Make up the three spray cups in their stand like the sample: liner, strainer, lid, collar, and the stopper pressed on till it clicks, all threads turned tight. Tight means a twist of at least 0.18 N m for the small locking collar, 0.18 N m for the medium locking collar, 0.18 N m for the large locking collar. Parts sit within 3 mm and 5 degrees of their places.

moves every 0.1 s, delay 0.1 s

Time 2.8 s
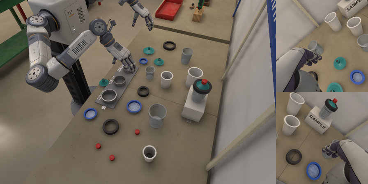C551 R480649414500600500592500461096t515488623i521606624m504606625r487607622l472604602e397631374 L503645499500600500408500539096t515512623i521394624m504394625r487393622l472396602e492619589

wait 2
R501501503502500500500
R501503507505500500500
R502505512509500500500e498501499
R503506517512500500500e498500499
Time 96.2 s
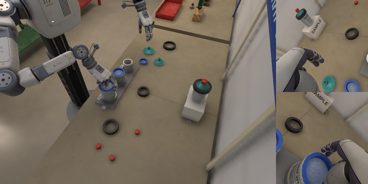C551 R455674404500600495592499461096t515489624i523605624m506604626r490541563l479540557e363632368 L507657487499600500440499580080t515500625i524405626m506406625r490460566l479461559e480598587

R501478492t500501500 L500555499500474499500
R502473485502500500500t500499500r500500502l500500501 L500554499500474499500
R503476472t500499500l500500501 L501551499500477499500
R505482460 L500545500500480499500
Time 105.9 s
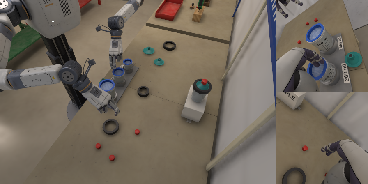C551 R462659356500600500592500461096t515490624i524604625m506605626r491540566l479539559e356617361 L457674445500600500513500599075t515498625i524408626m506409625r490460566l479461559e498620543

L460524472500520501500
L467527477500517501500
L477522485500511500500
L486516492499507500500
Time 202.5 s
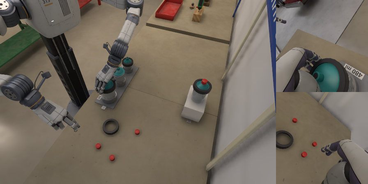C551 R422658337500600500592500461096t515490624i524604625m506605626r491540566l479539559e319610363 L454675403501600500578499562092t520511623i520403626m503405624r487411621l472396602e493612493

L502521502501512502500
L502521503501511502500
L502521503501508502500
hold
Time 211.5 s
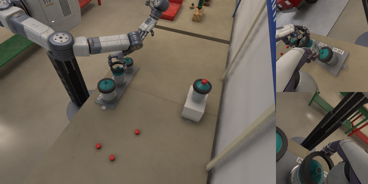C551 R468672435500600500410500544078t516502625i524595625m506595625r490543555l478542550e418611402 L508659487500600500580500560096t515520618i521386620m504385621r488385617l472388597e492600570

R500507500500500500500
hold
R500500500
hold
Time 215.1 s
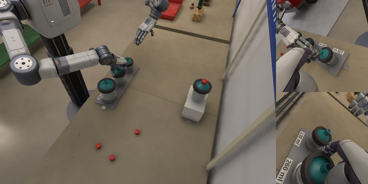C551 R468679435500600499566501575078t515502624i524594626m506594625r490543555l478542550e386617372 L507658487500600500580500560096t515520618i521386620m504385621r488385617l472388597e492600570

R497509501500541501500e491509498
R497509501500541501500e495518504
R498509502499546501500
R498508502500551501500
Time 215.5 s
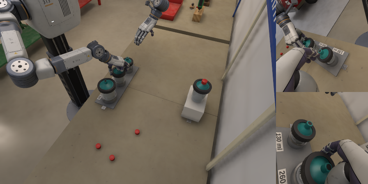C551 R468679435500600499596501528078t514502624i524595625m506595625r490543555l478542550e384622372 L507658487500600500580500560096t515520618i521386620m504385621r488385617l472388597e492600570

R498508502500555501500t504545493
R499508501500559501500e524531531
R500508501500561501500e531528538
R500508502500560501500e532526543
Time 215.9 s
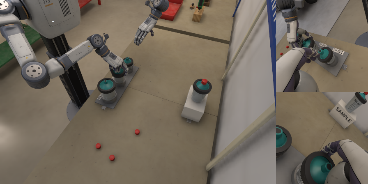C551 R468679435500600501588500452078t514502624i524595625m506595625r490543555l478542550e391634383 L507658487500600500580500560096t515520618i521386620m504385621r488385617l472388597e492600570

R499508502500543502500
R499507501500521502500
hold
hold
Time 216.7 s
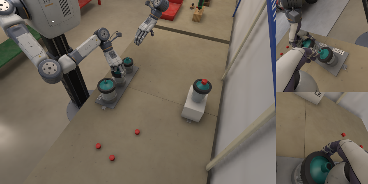C551 R468679435500600500564500423079t515501624i524595625m506595625r490543555l478542550e398638392 L508659487500600500580500560096t515520618i521386620m504385621r488385617l472388597e492600570

R501496498500497500500t499497500i500504500m500503500
R500498500500488500500t500492500i500507500m500507500r500499501l500499501
R499499500500476500500t501488498i499508499m500510500r500499502l501497503
R500500500501460500500t501492499i499504500m500506500r500498506l500499504e478482469
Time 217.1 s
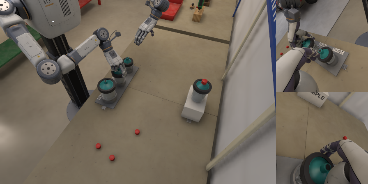C551 R468678435500600500579500439096t514490623i524605625m506605625r490542557l478540552e395636388 L508658487500600500580500560096t515520618i521386620m504385621r488385617l472388597e492600570

R501500500501447500500m500501500r500499504l501498504
R500500500501440500500m500499500r500499507l501499505
R499500500501440500500t500501500e476470470
R500500501501445499500r500499504l500501503e487463476
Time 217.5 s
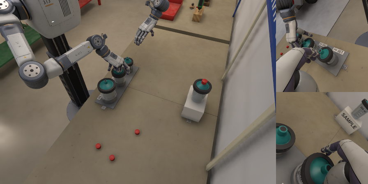C551 R468678435498600499600502504096t515489623i523603625m506605625r490541564l479539558e386626375 L508658487500600500580500560096t515520618i521386620m504385621r488385617l472388597e492600570

R501499501501451499500l500500502
R501499500501456500500
R501499499501458500500
R501500500501459500500
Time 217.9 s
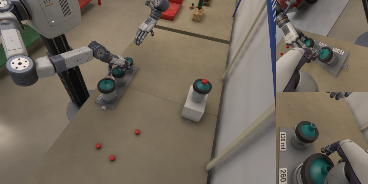C551 R468678435499600499578501562096t515489623i523603625m506605625r490540566l479539559e386615371 L508659487500600500580500560096t515520618i521386620m504385621r488385617l472388597e492600570

R500500500501458500500
R500500501501456500500
R499500501501452499500
R499500501501447499500
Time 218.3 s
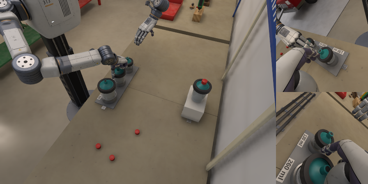C551 R468678435500600500530500595096t515489623i523603625m506605625r490540566l479539560e392618376 L508658487500600500580500560096t515520618i521386620m504385621r488385617l472388597e492600570

R499500501500443500500
R500500501500439500500
R500500500500438500500
R500500500499438500500e541487545
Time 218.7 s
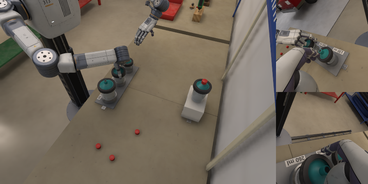C551 R468678435500600501443499582096t515489623i523603625m506605625r490540566l479539560e408619390 L508659487500600500580500560096t515520618i521386620m504385621r488385617l472388597e492600570

R500500500499439500500
R500499499499455500500
R500499499499478501500
R500500498498494500500
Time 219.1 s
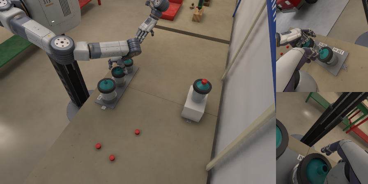C551 R468678436500600501411499545096t515489623i523603625m506605625r490540566l479539560e417615403 L508659488500600500580500560096t515520618i521386620m504385621r488385617l472388597e492600570

R499501499499499500500
hold
Rt500509501i500497500m500495500
Ri500497500
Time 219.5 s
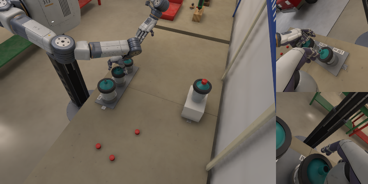C551 R467678435500600500410500544096t515492624i523601626m506603625r490540566l479539560e418615403 L508659487500600500580500560096t515520618i521386620m504385621r488385617l472388597e492600570

Rt500508501i500498500m500495500
Rt500499500m500495500
Ri501507498m500495500
Rm500495500
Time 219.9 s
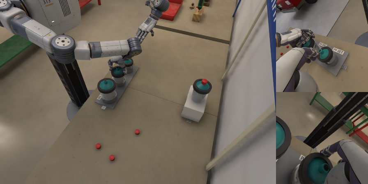C551 R467678435500600500410500544087t515495624i523597627m506596625r490540566l479539560e418615403 L508659487500600500580500560096t515520618i521386620m504385621r488385617l472388597e492600570

Rm500495500
Rm500495500
Ri500503499m500495500
Rt500512502i500498501m500495500
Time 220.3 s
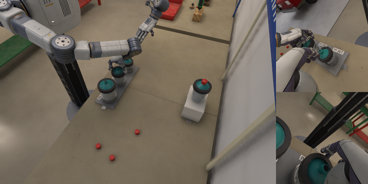C551 R467678435500600500410500544087t515494624i524602626m506591625r490540566l479539560e418615403 L508659487500600500580500560096t515520618i521386620m504385621r488385617l472388597e492600570

Rt501530501i499489502m500488499r500501498l500501498
Rt502546497i499480503m500481497r500500497l501500497
R500501500t502545495i499482502m500476496l501501497
R500504499m500474496r500500497l501501498
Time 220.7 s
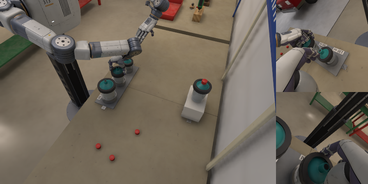C551 R468678435500600500410500544078t516501625i523594627m506593625r491540563l479540556e418615403 L508659487500600500580500560096t515520618i521386620m504385621r488385617l472388597e492600570

R499507499500505500500i499484502r500500497l500500498
R499508499500517500500l500500498
R499509499500532500500r500500497l500500498e484508478
R500509500500546500500e474510467
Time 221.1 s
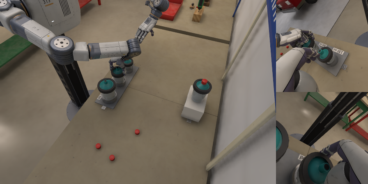C551 R468678435500600500422500562078t515500625i524594628m506592625r491540560l479540554e415616399 L507658488500600500580500560096t515520618i521386620m504385621r488385617l472388597e492600570

R500509500500556500500t503545494m500477496r499501497l500501498e464513459
R500509500500561500500e457514457
R500509500500561500500e454511459
R500508500500560500500m500477497r500501499l500501498e455507464
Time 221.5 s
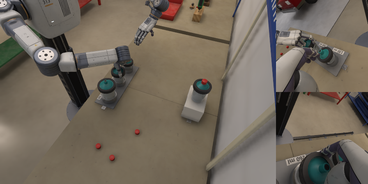C551 R468678435500600499488501599078t515500625i524594628m506592625r490541557l478541552e400619383 L507658487500600500580500560096t515520618i521386620m504385621r488385617l472388597e492600570

R499508500500557500500e460502470
R500508500500552500500e468497477
R500509500500548500500r500501499e478492483
R499509501500544500500e483497489
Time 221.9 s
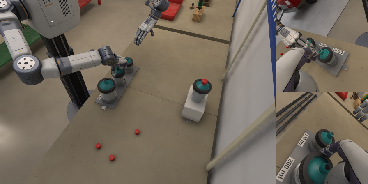C551 R468678435500600499563500578078t515500625i524594628m506592625r490542556l478542551e388617373 L507658487500600500580500560096t515520618i521386620m504385621r488385617l472388597e492600570

R499509501501542501500e487504494
R500509501501541501500e491513499
R500509501500543501500
R500509501500547501500
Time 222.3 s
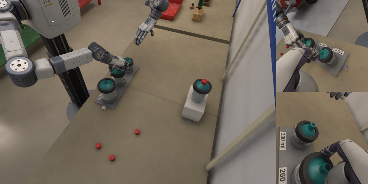C551 R468679435500600500592500539078t513500625i524594628m506592625r490542556l478542551e384620371 L507658487500600500580500560096t515520618i521386620m504385621r488385617l472388597e492601570

R501509501500552500500
R501509501500556500500
R501508500500559501500e524532533
R501508500500561501500e531528540
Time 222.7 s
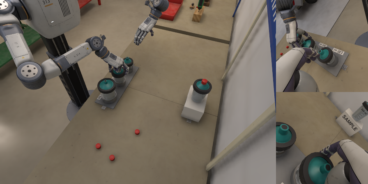C551 R468679435501600501594500467078t513500625i524594628m506593625r490542556l478542551e389632380 L507658487500600500580500560096t515520618i521386620m504385621r488385617l472388597e492600570

R501508500499558501500e531525542
R500508500499539501500
R500508500499517501500
R501508499500504501500
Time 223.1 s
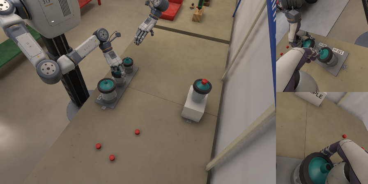C551 R468679435501600500564499423078t512500624i524594628m506593625r490542556l478542551e397638391 L507658488500600500580500560096t515520618i521386620m504385621r488385617l472388597e492600570

hold
hold
R501503499t502523500i499492501m500488499
R501499499t499500500i500499500m500499500
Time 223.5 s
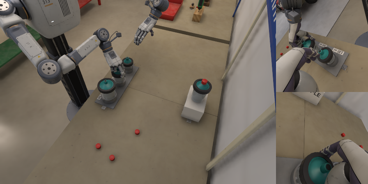C551 R468679435501600500563499423079t513500624i524594628m506593625r490542556l478542551e397638391 L507658487500600500580500560096t515520618i521386620m504385621r488385617l472388597e492600570

R502499499500499501500t500498500i500502500m500502500
R501499499500496500500t500496500m500504500
R500499500500487500500t501493499i500504499m500512500r500499502l500499501
R499500500500476500500t502492499i500506498r500497503l501498505
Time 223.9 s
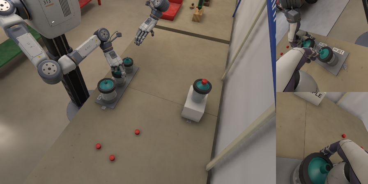C551 R468678435500600500569500428089t513494624i524597627m506599625r490542556l478542551e396638390 L508659487500600500580500560096t515520618i521386620m504385621r488385617l472388597e492600570

R500500500500461500500t502495499i500507498m500506500r500499506l500499504e479483471
R501501500501448500500i500506498r500499504l501498504
R501500500501440500500t501500500i500502499r500500503l500499504e471471464
R500500501501439500500r500500502l501499504
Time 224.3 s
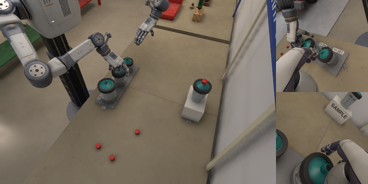C551 R468679435499600500599501484096t515489623i524604625m506605625r490540562l479539556e387630378 L508658487500600500580500560096t515520618i521386620m504385621r488385617l472388597e492600570

R499499501501445500500r500500502e488464477
R500499501501452500500r500500502
R501499500501457499500r500500502l500500501
R501499500501458499500r500500502
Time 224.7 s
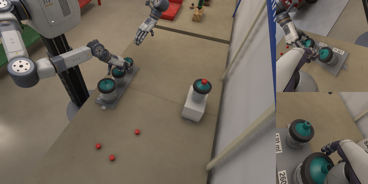C551 R468679435499600499586501550096t515489623i524604625m506605625r490540564l479539559e385617371 L508659487500600500580500560096t515520618i521386620m504385621r488385617l472388597e492600570

R501499500501460500500
R500500500501460500500
R500500500501457500500
R499500501501453500500
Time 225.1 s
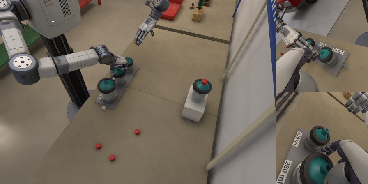C551 R468679435500600500546501589096t515489623i524604625m506605625r490540566l479539560e389617374 L508658487500600500580500560096t515520618i521386620m504385621r488385617l472388597e492600570

R499499502500448500500
R499500501500443500500
R500500501500439500500
R499500500500439500500
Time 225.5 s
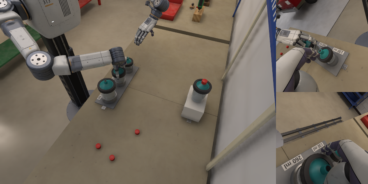C551 R468678435500600500463500593096t515489623i524604625m506605625r490540566l479539560e403619385 L508659487500600500580500560096t515520618i521386620m504385621r488385617l472388597e492600570

R499500500500439500500e542488544
R499500499499439500500
R500499499499453500500
R500499499499476500500
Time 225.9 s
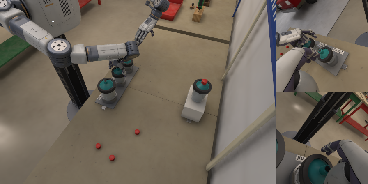C551 R467678435500600501413499550096t515489623i524604625m506605625r490540566l479539560e416616401 L508659487500600500580500560096t515520618i521386620m504385621r488385617l472388597e492600570

hold
R500501499499499500500
R500501499
Rt500509501i500492501m500494500
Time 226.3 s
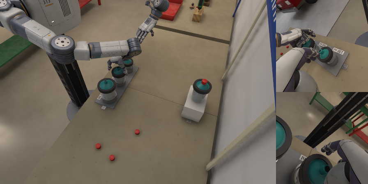C551 R467678435500600500410500544096t515490623i524603625m506605625r490540566l479539560e417615403 L508658487500600500580500560096t515520618i521386620m504385621r488385617l472388597e492600570

hold
Rt500507501i500493501m500494501
Rt500499500i500495500m500494500
Ri500496500m500495500
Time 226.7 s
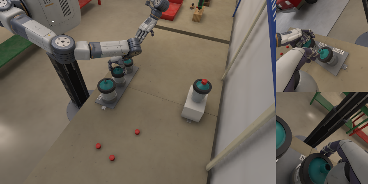C551 R467678435500600500410500544084t515496624i524594626m506596625r490540566l479539560e417615403 L508659487500600500580500560096t515520618i521386620m504385621r488385617l472388597e492600570

Ri500496500m500495500
Ri500502500m500495500
Rm500495500
Rm500499500
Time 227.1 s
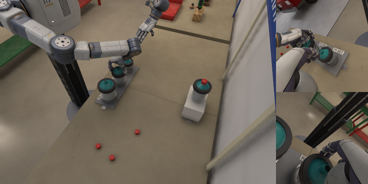C551 R467678435500600500410500544084t515494624i524594626m506592625r490540566l479539560e417615403 L508659487500600500580500560096t515520618i521386620m504385621r488385617l472388597e492600570

Rt500525502i499488501m500490500r500500499l500500499
Rt502548497i498476500m500479497r500500497l501500497
Rt503561489i498470497m499470493
R500501500r500500497l501501497
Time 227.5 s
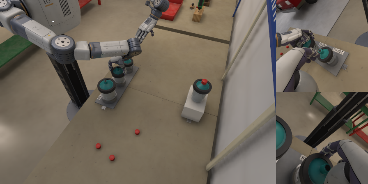C551 R467678435500600500410500544077t515499625i524591626m506592625r490540563l479539557e417615403 L508659487500600500580500560096t515520618i521386620m504385621r488385617l472388597e492600570

R500504501i498470497m500469493r500500497l501500497
R500507501500504500500r500500497l500500498
R500508501500516500500r500500497l500500498
R500508501500529500500e487509482
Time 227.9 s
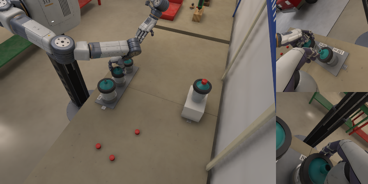C551 R467679435500600500414500551077t515499625i525591626m506591625r491540560l479539554e416616401 L507658487500600500580500560096t515520618i521386620m504385621r488385617l472388597e492600570

R501509500500542500500i497471497m499470494r500501497l500501498e478508471
R501509500500549500500
R501509500500552500500t504560488m499472494l500501498
R501509500501554500500r499501499
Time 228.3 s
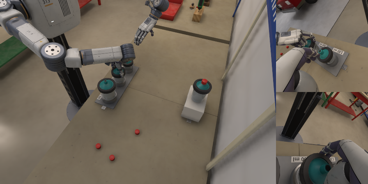C551 R468679435500600499467501595077t516499625i524591626m506591625r491541557l479540552e406619389 L507658487500600500580500560096t515520618i521386620m504385621r488385617l472388597e492600570

R501509500501554500500e460509466
R501509499500553500500e462503469
R501510499500551501500r500502499l500501499e466498474
R501511499500550500500
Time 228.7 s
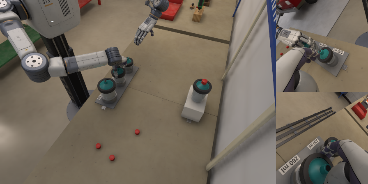C551 R468679436500600499529501596077t516499625i524591626m505591625r490542556l478541551e392619376 L507658487500600500580500560096t515520618i521386620m504385621r488385617l472388597e492600570

R501513499501547500500
R501515499501543500500e482504491
R500518498500541501500e487512497
R500520498500542501500
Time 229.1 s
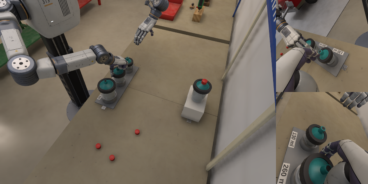C551 R468679436501600500578500563077t516498625i524590626m505591625r490543556l478542551e385618371 L507658487500600500580500560096t515520618i521386620m504385621r488385617l472388597e492600570

R500522498500542501500
R500523498501539501500
R500524498501534501500
R499524497500531502500
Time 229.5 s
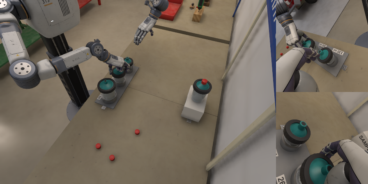C551 R469680436502600500599498511077t514498625i524589625m505590624r490543556l478542551e384627374 L507658488500600500580500560096t515520618i521386620m504385621r488385617l472388597e492600570

R499523497500531503500
R499523497500531503500e507524517
R499523497500531503500e509522518
R499522496500531503500t507560489e510521520
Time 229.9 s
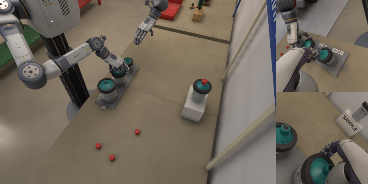C551 R469680436502600500597498476077t510498624i525589625m506591624r490543556l478542551e387634380 L507658488500600500580500560096t515520618i521386620m504385621r488385617l472388597e492600570

R498522496501531503500e510521522
R497522496501531503500e511520523
R497522497500530503500
R497522497500522503500
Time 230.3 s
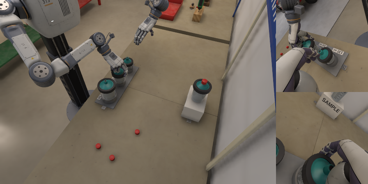C551 R469680435503600500580498440077t507499624i525589625m506592624r490543556l478542551e392639387 L507658488500600500580500560096t515520618i521386620m504385621r488385617l472388597e492600570

hold
hold
hold
R497507497t508551493i497477498m500475497
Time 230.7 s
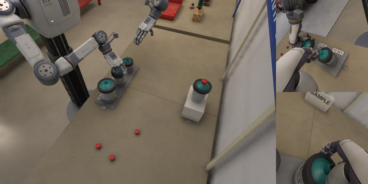C551 R469680435503600499575497434077t508499624i525589625m506592624r490543556l478542551e394640390 L507658488500600500580500560096t515520618i521386620m504385621r488385617l472388597e492600570

R498496497t503522501i499490500m500489500
R499495498501499503500t498499500i499500500m499500500
R499496499501496501500t498497500i500502500m500502500
R498497500501487500500t498496500i500504501m500504500
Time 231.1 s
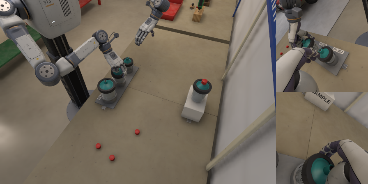C551 R469679434500600500577500437083t508495624i525592625m506595624r490543556l478542551e394639389 L508659487500600500580500560096t515520618i521386620m504385621r488385617l472388597e492600570

R498499501500477500500t503493499i499511500m500512500r500499504l500499503e488488481
R500500501500464500500t505493499m500511501
R501501500500454501500t506497500i499507499m500506501r500498507l501498506
R501501500501449500500l501499503e477476472
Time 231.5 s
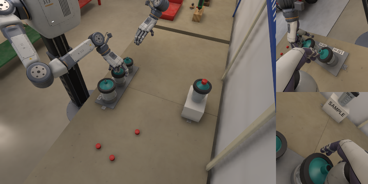C551 R468679435499600499597501475096t512489623i525603625m506606625r490541560l478540554e387634380 L508658487500600500580500560096t515520618i521386620m504385621r488385617l472388597e492600570

R500500500501449500500r500501503
R499499500501451500500t501500500i499500500r500500502l500500502
R500499501501454500500r500500502e500468486
R501500500501456499500
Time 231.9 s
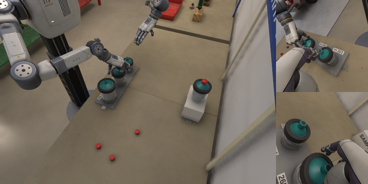C551 R468679435499600499588501547096t514490623i524604625m506605625r490541565l478539558e384622372 L507658487500600500580500560096t515520618i521386620m504385621r488385617l472388597e492600570

R501500500501457499500t501500500r500499501l500500502
R501500500501463500500r500499501
R500499501501477500500
hold
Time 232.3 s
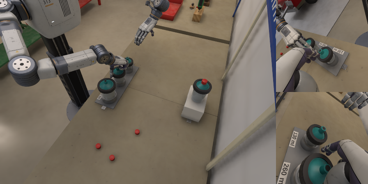C551 R468679435500600500562500578096t515490624i524604625m506605625r490540566l478539559e387618372 L508658487500600500580500560096t515520618i521386620m504385621r488385617l472388597e492600570

hold
hold
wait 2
Rt500508501i500495501m501495500
hold
